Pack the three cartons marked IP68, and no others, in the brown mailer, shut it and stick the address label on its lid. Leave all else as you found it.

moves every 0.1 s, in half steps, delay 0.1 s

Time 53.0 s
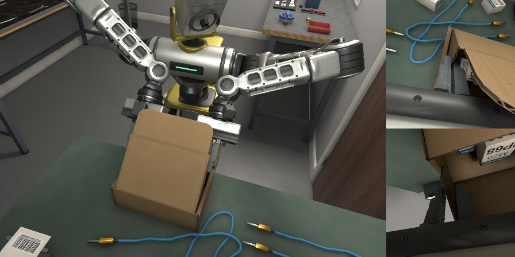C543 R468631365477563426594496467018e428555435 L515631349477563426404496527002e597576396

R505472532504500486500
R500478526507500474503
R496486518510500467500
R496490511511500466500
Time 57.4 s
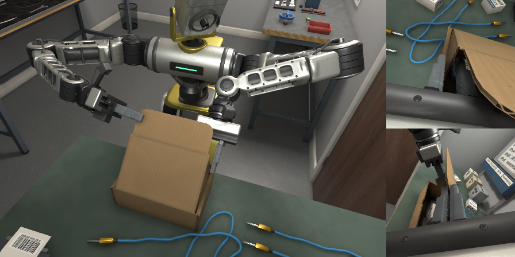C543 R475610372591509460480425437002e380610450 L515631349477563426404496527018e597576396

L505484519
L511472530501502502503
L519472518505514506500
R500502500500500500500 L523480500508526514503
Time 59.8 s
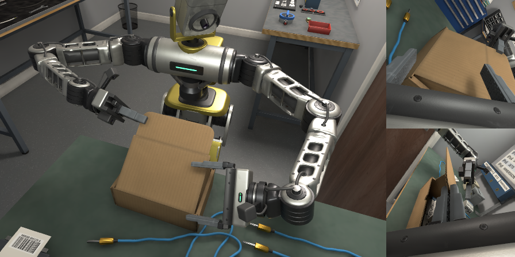C543 R476614376591508459483417447002e379614452 L504626332410527533510438578104e589609379

L460524511506518511500
L470524516504510505496
L476522521501504502500e499504498
L482522522
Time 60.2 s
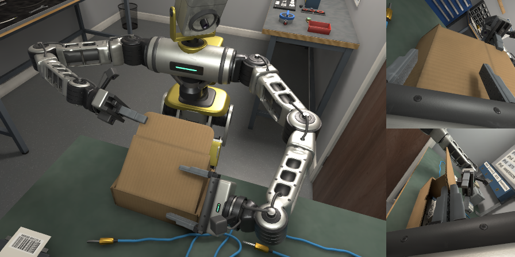C543 R476614376591508459483417447002e379614452 L496631335413520545523436573100e577615374

L491514515
hold
hold
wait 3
R498504501491500502500
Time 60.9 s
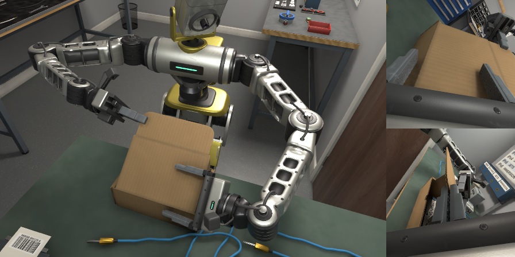C543 R476614376591508459483417446002e379614452 L494634338413520545523436573100e579615375

R500508503481500505500
R501510504475500507500
R501512504469500509500
R501514504465500510500
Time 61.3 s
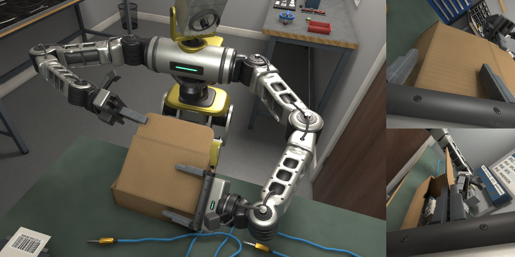C543 R476616376591507458486411456002e379616453 L494634338413520545523436573100e579615375

R500514503465500510500
R501512502463500511500
R501512502463500511500
R501512502463500511500
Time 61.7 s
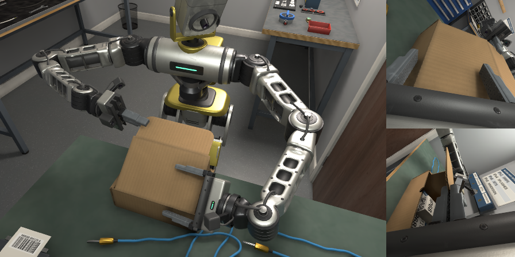C543 R477619377590503457494402480002e379622454 L494634337413520545523436573100e579615375

R500514500463500511500
R500514500465500510500
R500514497465500510500
R500514497465500510500e506524501
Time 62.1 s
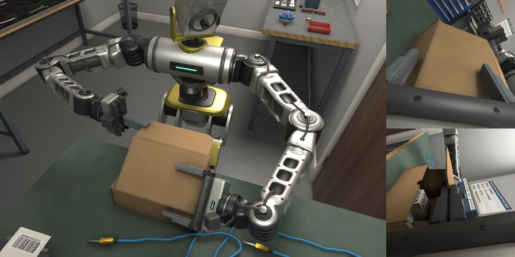C543 R477622377590499457502400506002e379629455 L494634337413520545523436573100e579615375

R499514496465502510500e506522501
R499512496463502511500e508530501
R499512493463502511500
R499512493465500510500
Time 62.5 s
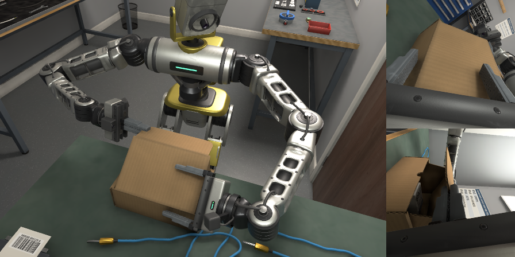C543 R476625377591496458510406532002e381635455 L494634337413520545523436573100e579615375

R499512493465500510500
R498512491465502510500
R498512491465502510500
R497510490465502510500
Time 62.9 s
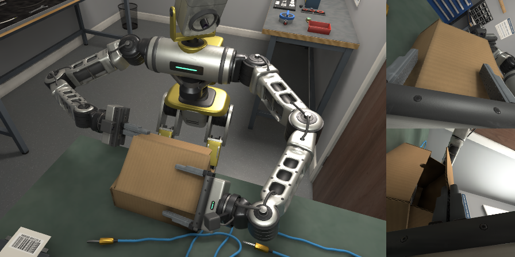C543 R476627375591492460517418555002e383642455 L494634337413520545523436573100e579615375

R497510490465500510500
R497510490465500510500
R499508488466502509500
R498506491471502508500
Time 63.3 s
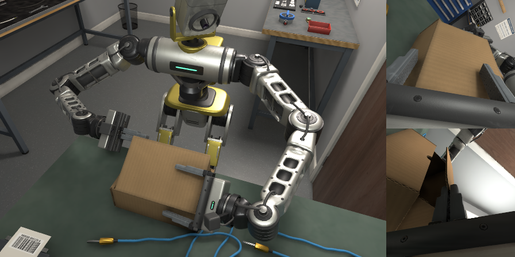C543 R475630373592489463523437574002e386648454 L494634337413520545523436573100e579615375

R499504493479502506500
R499502496488500504500
R499500498496500501500
R501498502508500497500
